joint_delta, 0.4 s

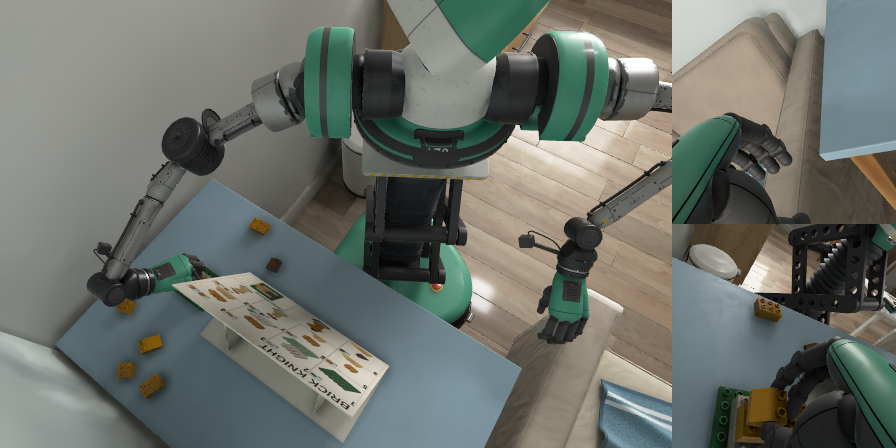R joints 26 67 -28 54 94 -113 -149, 280 -545 792, -13 6 -99, -61 78 12, 16, tips 17 29 124, 25 69 126, 6 52 117, -10 43 56, -22 42 51. L joints 47 92 -89 138 -6 -42 91, 350 272 813, 17 -3 -99, -98 9 -17, 46, tips 15 -17 124, 21 -77 125, 4 -78 125, -12 -78 122, -27 -80 109. Torso joints 265. Base. Camera 630 -123 1782, -46 -7 -89, -7 100 -4

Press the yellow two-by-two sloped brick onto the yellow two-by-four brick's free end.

R482511508522513506511485t502528489i497481494m500497502r500500500l500500500 L502500502502505498496501t500500500i500500500m500499500r500500500l500500500 T499 B500500500
